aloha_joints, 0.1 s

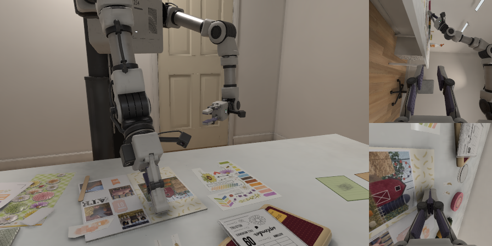R joints 95 37 78 1 28 86, 605 -619 18, 58 -40 -71, 58 -41 70, 0. L joints 79 -15 73 99 -84 96, 467 -94 53, -8 -100 -4, 0 -4 100, 29. Torso joints 706. Camera 851 -975 291, -46 85 -26, 88 48 0
[1.381, -0.255, 1.271, 1.729, -1.465, 1.677, 0.30, 1.661, 0.644, 1.356, 0.022, 0.496, 1.497, 0.00, 0.706]

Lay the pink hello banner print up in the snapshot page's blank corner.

[1.381, -0.256, 1.268, 1.729, -1.465, 1.680, 0.30, 1.633, 0.639, 1.296, 0.006, 0.461, 1.525, 0.00, 0.706]
